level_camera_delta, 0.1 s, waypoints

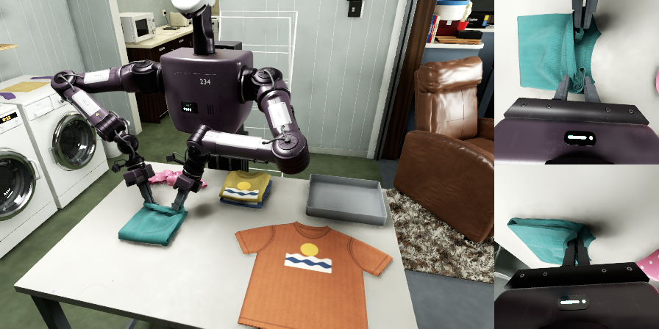R -352 671 902, 31 88 -36, 24 29 93, 4. L -246 672 873, -43 88 -20, 23 32 92, 27. Base. Camera 1513, -1 51 86, 100 1 0

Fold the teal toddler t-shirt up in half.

R502495510506500499528 L503495510508500498505 B500500500
